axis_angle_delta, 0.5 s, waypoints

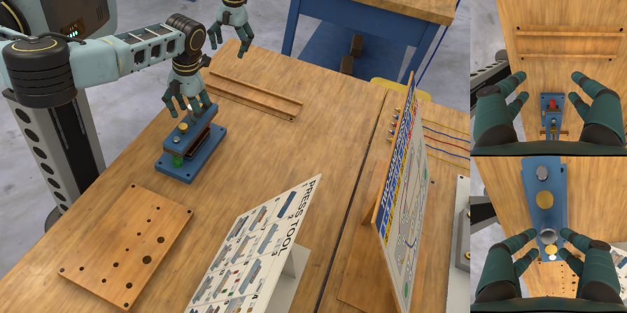R 417 -16 157, 0 0 -100, 99 -11 0, 33, tips 18 -25 131, 19 25 131, -19 24 131, -19 -24 131. L 398 263 191, 0 0 -100, 100 1 0, 66, tips 19 41 131, 19 -41 131, -19 -41 131, -19 41 131. Camera 791 -629 803, -24 62 -74, 90 43 7

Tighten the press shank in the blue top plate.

right position: 0.0 0.0 0.1; rotation: -0.68 0.70 -0.21 0.1; gripper: 1.9; thumb: 0.0 0.8 0.0; index: 0.0 -0.6 0.0; middle: 0.0 -0.6 0.0; ring: 0.0 0.8 0.0
left position: 0.0 0.0 0.0; gripper: 6.7; thumb: 0.0 0.1 0.0; index: 0.0 0.0 0.0; middle: 0.0 0.0 0.0; ring: 0.0 0.0 0.0
